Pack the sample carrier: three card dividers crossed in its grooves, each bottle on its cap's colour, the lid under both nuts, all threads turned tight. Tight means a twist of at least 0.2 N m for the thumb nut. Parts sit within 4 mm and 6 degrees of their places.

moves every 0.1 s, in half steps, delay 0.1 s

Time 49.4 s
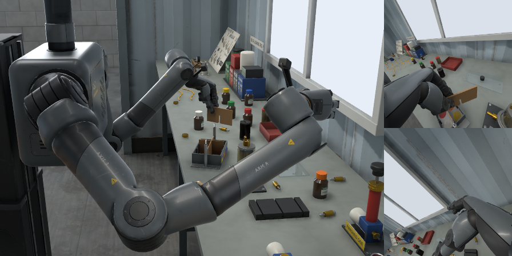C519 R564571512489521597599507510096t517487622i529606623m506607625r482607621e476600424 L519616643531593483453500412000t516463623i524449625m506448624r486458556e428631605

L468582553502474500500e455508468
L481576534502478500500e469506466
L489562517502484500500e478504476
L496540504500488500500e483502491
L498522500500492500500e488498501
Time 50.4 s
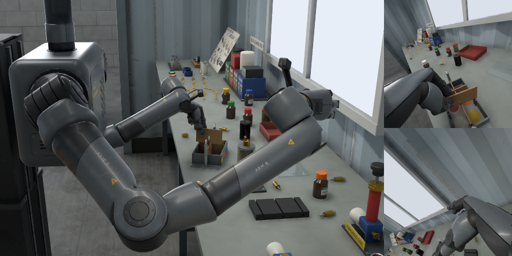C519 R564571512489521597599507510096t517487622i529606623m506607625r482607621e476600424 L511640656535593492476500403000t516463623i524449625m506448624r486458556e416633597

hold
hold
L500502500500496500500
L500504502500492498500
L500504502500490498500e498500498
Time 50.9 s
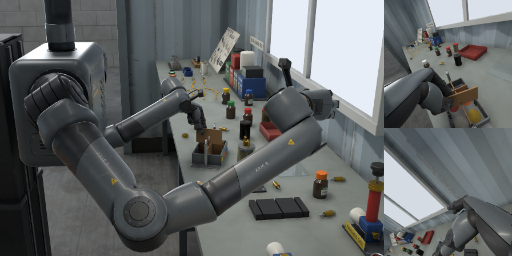C519 R564571512489521597599507510096t517487622i529606623m506607625r482607621e476600424 L511640656535593492477500403000t516463623i524449625m506447624r486458556e416633597

L500502502500492498500
Le495498506
L500502500
hold
hold
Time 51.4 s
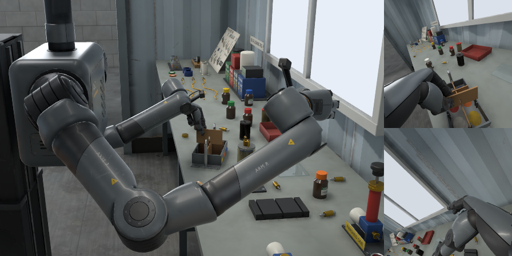C519 R564571512489521597599507510096t517487622i529606623m506607625r482607621e476600424 L511641657536593494483500402000t516463623i524449625m506447624r486458556e415633597

hold
L502504498504496504500
L502508498509492507500
L504510498507494511500
L504510500505498512500
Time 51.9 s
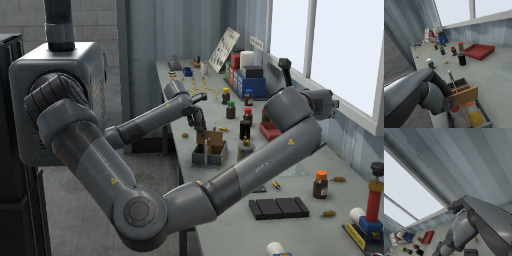C519 R564571512489521597599507510096t517487622i529606623m506607625r482607621e476600424 L511642656533594498486503401000t516463623i524449625m506447624r486458556e416633597

L502512500503500508500
L500514500
L498512500
L500510500
L504506500
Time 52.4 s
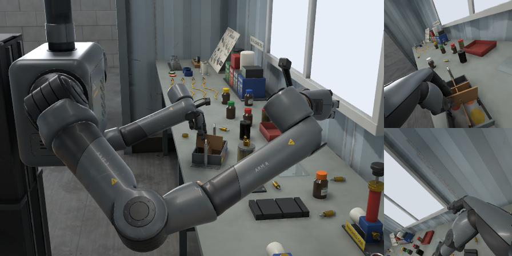C519 R564571512489521597599507510096t517487622i529606623m506607625r482607621e476600424 L512646657528596500486504401000t516463623i524449625m506447624r486458556e417633597

L506506498
L502506498498500494500
L496508500497500490500
L492510503497500488500e474496496
L492510503497500490500e470494502
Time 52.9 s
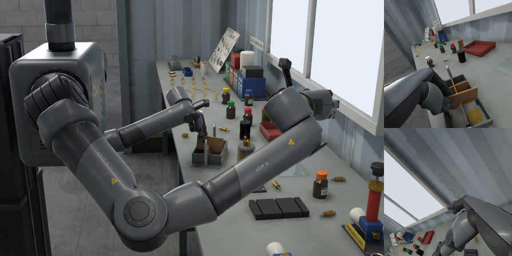C519 R564571512489521597599507510096t517487622i529606623m506607625r482607621e476600424 L512648656533594498486503401000t516463623i524449625m506447624r486458556e416634596

L496506500500500494500e480496504
L498502500e492500501
L500500500500500498500
hold
hold
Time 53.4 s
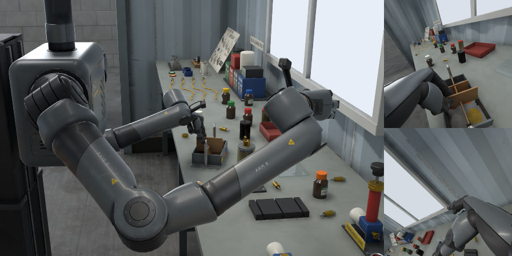C519 R564571512489521597599507510096t517487622i529606623m506607625r482607621e476600424 L511649657537593498486503401000t516463623i524449625m506447624r486458556e412633596

L498510500t504485495
L498520500
L500528500
L500530500e489496507
L500526500e487494511
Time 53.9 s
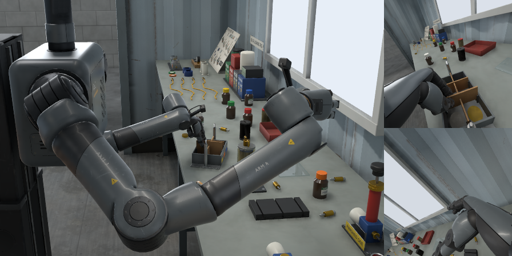C519 R564571512489521597599507510096t517487622i529606623m506607625r482607621e476600424 L511654657537593498487503401000t517463623i524449625m506447624r486458556e411633595

L498520500
hold
hold
hold
L500502500
Lt502489496i499508497m500503499
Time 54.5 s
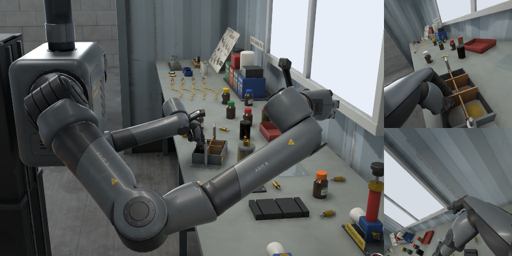C519 R564571512489521597599507510096t517487622i529606623m506607625r482607621e476600424 L511657657537593498487503401000t517463623i524449625m506447625r486458556e409632596

L500500500t501496499i500503499m500501500
Lt500501500i500499500m500499500
L500498500t500501500i500499500m500499500
L500494500t500502500i500497500m500498500
L500474500t500502500i500497500m500497500
L500454504t500506500i501492500m500494500r500501502
L498444528500494498500t500511500i501485501m500489500r500501505
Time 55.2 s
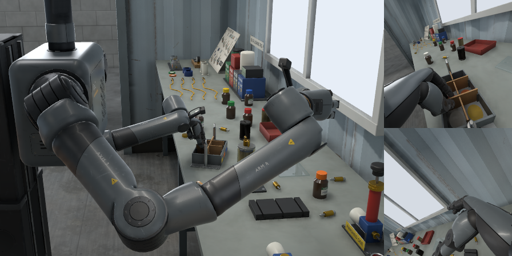C519 R564571512489521597599507510096t517487622i529606623m506607625r482607621e476600424 L511653657537593498487503401005t517466624i524445625m506444625r486458556e409632596

L495444559500488494500t500515500i502484500m500485500r500501505
L491460589497482490500t500517500i501485499m500482500r500501506e525494536
L491478609497478490500t500518500i502483499m500482500r500501505e529490540
L490486617499476488500t500517500i502482500m500483500r500501505e531490538
L488490617501474488500t500510500i501487500e533488535
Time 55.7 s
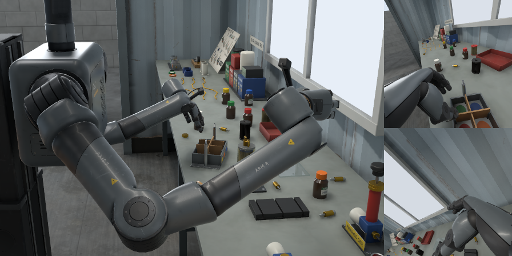C519 R564571512489521597599507510096t517487622i529606623m506607625r482607621e476600424 L509642678544590502501501400050t517488624i526422625m506420625r487460564e416631605

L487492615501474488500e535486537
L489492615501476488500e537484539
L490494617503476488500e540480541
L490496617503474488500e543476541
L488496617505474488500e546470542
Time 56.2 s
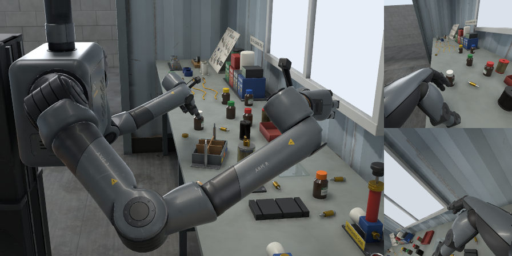C519 R564571512489521597599507510096t517487622i529606623m506607625r482607621e476600424 L506640711552584513524500403066t517495624i527412625m506412625r487460567e426626616

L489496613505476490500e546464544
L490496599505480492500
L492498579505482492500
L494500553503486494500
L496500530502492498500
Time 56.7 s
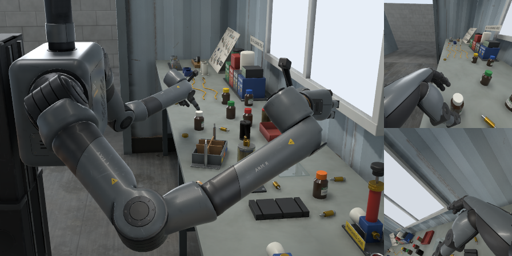C519 R564571512489521597599507510096t517487622i529606623m506607625r482607621e476600424 L504639737556579526543499410066t517495624i527412625m506412625r487460567e437617627

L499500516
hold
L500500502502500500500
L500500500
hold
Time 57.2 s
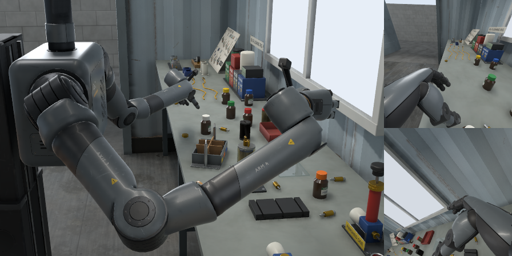C519 R564571512489521597599507510096t517487622i529606623m506607625r482607621e476600424 L503639741556578528545499410066t517495624i527412625m506412625r487460567e440615629

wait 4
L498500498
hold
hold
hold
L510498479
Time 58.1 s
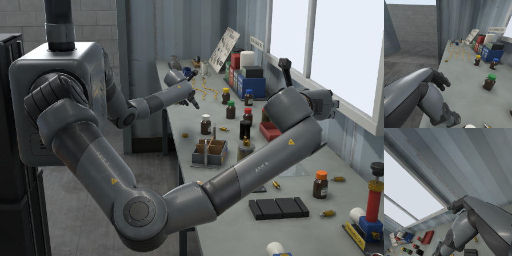C519 R564571512489521597599507510096t517487622i529606623m506607625r482607621e476600424 L503639740556578528545499411066t517495624i527412625m506412625r487460567e440615629

L520498456
L525500444
L527500444
L520500456
L514500471
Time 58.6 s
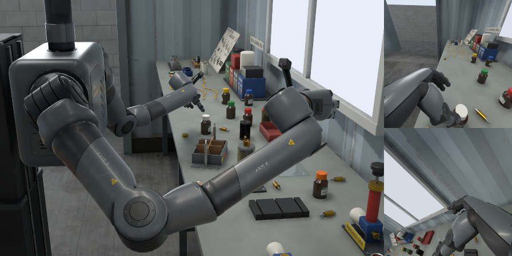C519 R564571512489521597599507510096t517487622i529606623m506607625r482607621e476600424 L509639728556578528545500411066t517495624i527412625m506412625r487460567e439620623

L507500485
L504500496
hold
hold
hold
L504510504t500495500i500504500m500505500
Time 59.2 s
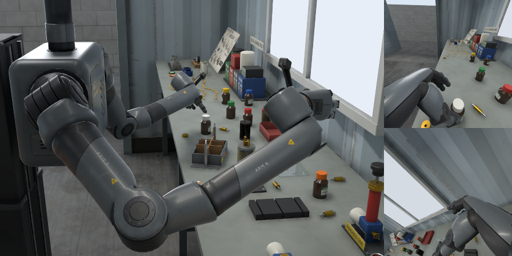C519 R564571512489521597599507510096t517487622i529606623m506607625r482607621e476600424 L510639726556578528545500411066t517495624i527412625m506412625r487460567e439622621

L511522507
L517532509i500505500m500505500
L519534510t500496500i500505500m500505500
L519530510t500496500i500505500m500505500
L515526509t500496500i500505500m500505500
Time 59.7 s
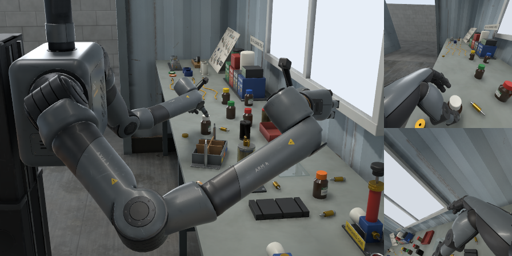C519 R564571512489521597599507510096t517487622i529606623m506607625r482607621e476600424 L514645727556578527545499411056t517490624i527417625m506418625r487460567e443621621

L510520505t500496500i500505500m500506500
L506514503t500496500i500505500m500506500
L504508502t500496500i500505500m500506500
Lt500496500i499505500m500506500
Lt500496500i499505500m500506500
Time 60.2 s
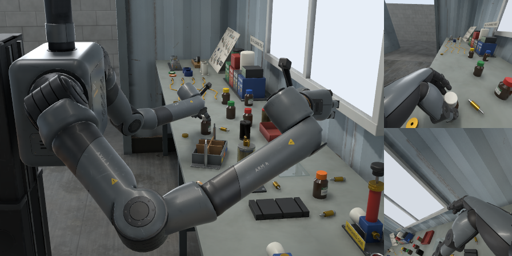C519 R564571512489521597599507510096t517487622i529606623m506607625r482607621e476600424 L516650729556578528545499411042t517484624i526425625m506427625r487460567e446619622

Lt500495500i499506500m500506500
Lt500495500i499506500m500506500
Lt500495500i499506500m500506500
Lt500498500i499506500m500501500
Lt500495499i500502499m500503498
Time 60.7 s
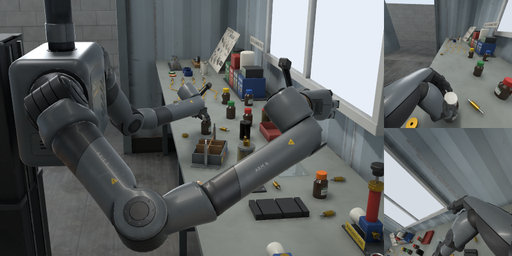C519 R564571512489521597599507510096t517487622i529606623m506607625r482607621e476600424 L516650729556578528545499411029t517479624i525433625m506434625r487460567e446619622

Lt501485497i500506498m500507497r500500498
Lt502475493i499510496m500511495r500500497
Lt502472492i499513496m500513495
Li499513496m500514495r500500497
L500490500i499514496r500500497
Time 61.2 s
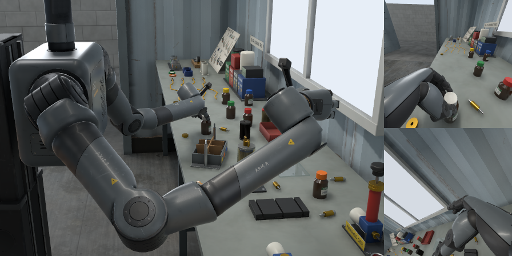C519 R564571512489521597599507510096t517487622i529606623m506607625r482607621e476600424 L516650729556578528545500411026t517477623i525434625m506435625r487460564e446619622

L500466498e491498507
L499440486t503474492r500500497
L495422458502504500500
L492422428500506502500
L490432406500506504500m500513494r500499498
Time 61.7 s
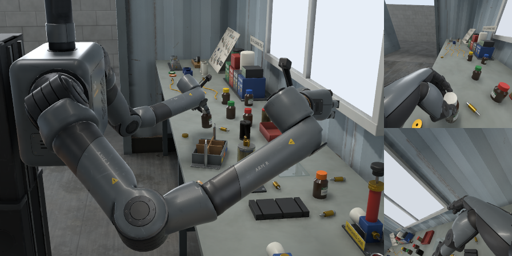C519 R564571512489521597599507510096t517487622i529606623m506607625r482607621e476600424 L516639725556578527544500410025t516477623i525434625m506436625r487460560e442621621

L489444395500508504500e467532461
L487456391500508502500e464530457
L487464387500508502500t504474492r500499498e468528454
L486470383498506504500e472526452
L488476381498506504500e472522450
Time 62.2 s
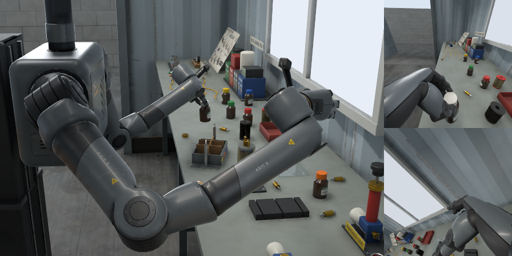C519 R564571512489521597599507510096t517487622i529606623m506607625r482607621e476600424 L513624697556579524538502407025t516477623i525434625m506436625r487459558e434629610

L488484381500508502500e469520446
L488494381500508502500e462518449
L486504381500508504500e445510468
L487516393e438502483
L489530415498506502500e437496493
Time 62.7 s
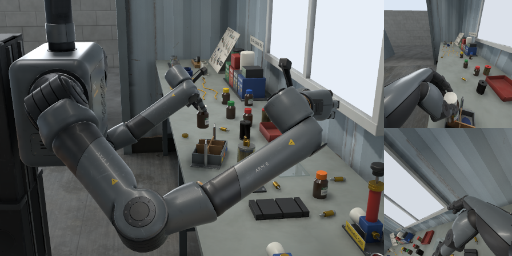C519 R564571512489521597599507510096t517487622i529606623m506607625r482607621e476600424 L510621664555581521532504405025t517477623i525434625m506436625r487458557e423634597

L493536442498506502500e451496494
L498530472e471498492
L501522490
L502514496
L500508498500502500500
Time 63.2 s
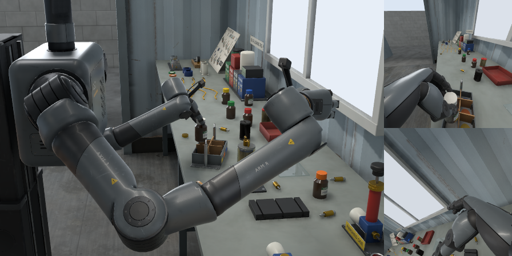C519 R564571512489521597599507510096t517487622i529606623m506607625r482607621e476600424 L508629650554582519529504404025t517477624i525434625m506436625r487458557e412633595

hold
hold
L500500500
hold
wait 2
L496512498e487496509
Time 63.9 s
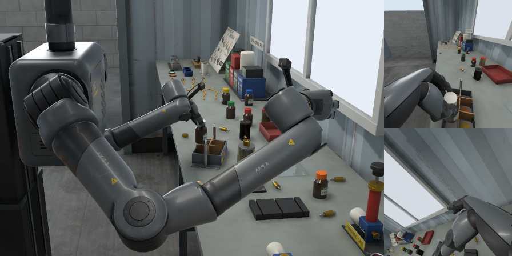C519 R564571512489521597599507510096t517487622i529606623m506607625r482607621e476600424 L508630650555582519528504404025t517477624i525434625m506436625r487458557e412633594

L494524497500498500500e479494508
L496528498
L498526500
L502524500
L506518501
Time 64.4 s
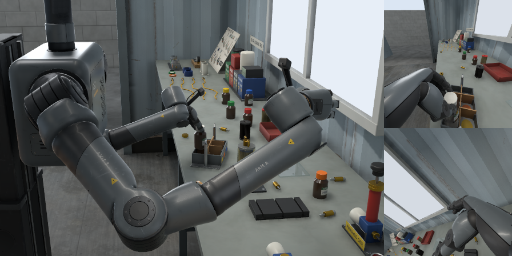C519 R564571512489521597599507510096t517487622i529606623m506607625r482607621e476600424 L508636650554582519529504404025t517477624i525434625m506436625r487458557e408632595

L506518503t502474492r500499500e495496510
L502520502e489494515
L498522500e489496507
L498526500
L498528498
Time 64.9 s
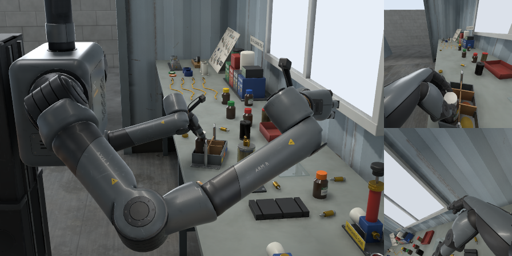C519 R564571512489521597599507510096t517487622i529606623m506607625r482607621e476600424 L509642650554582519529503404025t517477623i525434625m506436625r486457557e406632596

L498530498
L498526498
L498518500
L498510500
hold
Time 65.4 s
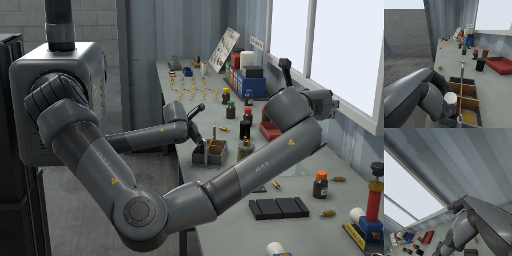C519 R564571512489521597599507510096t517487622i529606623m506607625r482607621e476600424 L508649650555582520529504404025t517477623i525434625m506436625r486457557e404632594

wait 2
L500502500t501480495i499511497m500510496
Lt500493499i500504499m500503499
L500500500t500501500i500499500m500499500
L500496500t500501500i500499500
L500476500t500502500i500498500m500498500
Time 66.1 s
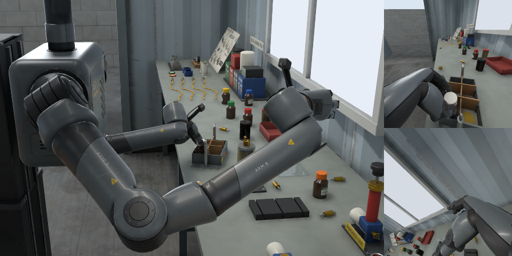C519 R564571512489521597599507510096t517487622i529606623m506607625r482607621e476600424 L508649650554582519529503404028t517478624i525433625m506435625r486457557e404632594

L500450500t500502500i500498500m500498500e509498513
L506424496500506500500t500505500i501494500m500493500r500501502e518498523
L517408489500512500500t500509500i501489500m500487500r500501505e530502526
L540408471500514498500t500512500i501485500m500483500r500503506e554506526
L560420455500516498500t500513500i501485500m500484500r500502506e574506524
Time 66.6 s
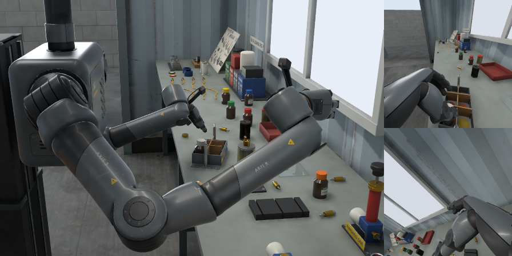C519 R564571512489521597599507510096t517487622i529606623m506607625r482607621e476600424 L511631648556581516524504403044t517485624i526424625m506425625r487458560e408632598

L577440441500516498500t500508500r500501505e584504517
L587460433500516498500r500500504e585502509
L588478428500516496500e580500499
L590488428498518496500e574498494
L592496428498518498500e571494490
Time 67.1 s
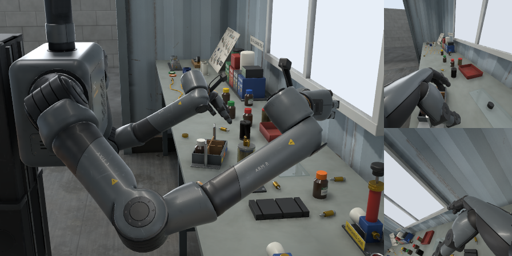C519 R564571512489521597599507510096t517487622i529606623m506607625r482607621e476600424 L533619630559580507509503400066t516495624i527412625m506412625r487460566e430633602

L592504426498518498500e567492484
L590510426498518496500e561492483
L590514428500516496500e557490481
L590520428500516496500e556486479
L588524428498518496500e552484478
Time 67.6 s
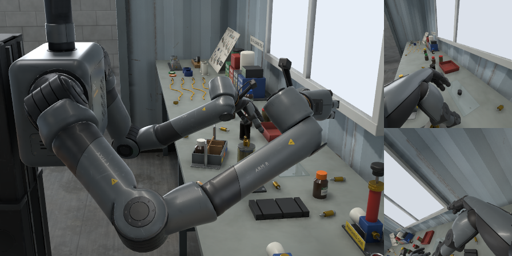C519 R564571512489521597599507510096t517487622i529606623m506607625r482607621e476600424 L559621610561579497493502400066t516495624i527412625m506412625r487460566e449630598

L589528430498518498500e550484478
L587532431498518498500e552482478
L587540433498518496500e548480476
L583544435498516496500e546478476
L568544446498514498500
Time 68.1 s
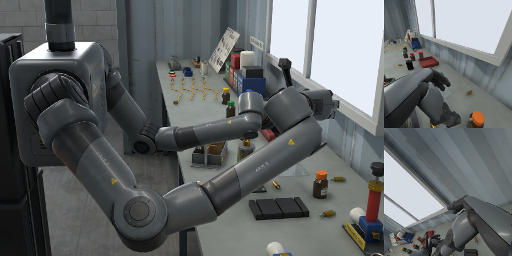C519 R564571512489521597599507510096t517487622i529606623m506607625r482607621e476600424 L584629591561578486477501403066t516495624i527412625m506412625r487460566e464625592

L551542460498512498500e530482494
L530534475498508498500e514488503
L513526491498506498500
L504516498
L502508500
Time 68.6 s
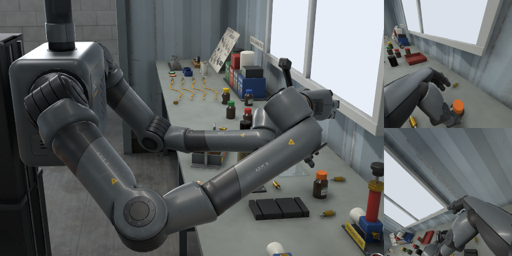C519 R564571512489521597599507510096t517487622i529606623m506607625r482607621e476600424 L594638583561577480469500405066t516495624i527412625m506412625r487460566e471621589

hold
hold
hold
L506512500t500498500i500501500m500503500
L512522497t500496500i500503500m500505500
L518530495
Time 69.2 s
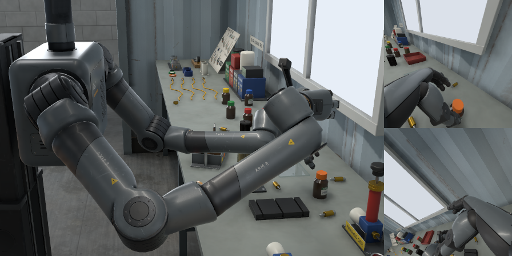C519 R564571512489521597599507510096t517487622i529606623m506607625r482607621e476600424 L595640583561577480469500405066t516495624i527412625m506412625r487460566e471621589

L522534494t500496500i500504500m500505500
L520532494t500496500i500503500m500505500e518486501
L516528495t500496500i500504500m500506500e517486511
L512520499t500496500i500504500m500506500e514488505
L508514497t500496500i500504500m500506500e508494497
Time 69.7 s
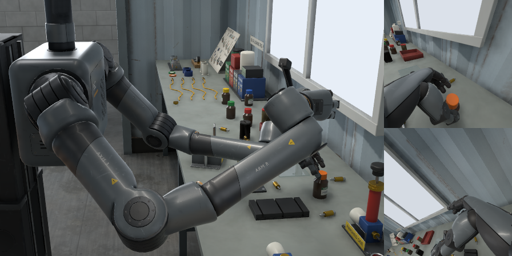C519 R564571512489521597599507510096t517487622i529606623m506607625r482607621e476600424 L600648581561577480469500405054t517489624i527417625m506421625r487460566e475618589

Lt500496500i500505500m500506500
Lt500496500i500505500m500506500
Lt500496500i499506500m500506500
Lt500496500i499506500m500506500
Lt500496500i499506500m500506500
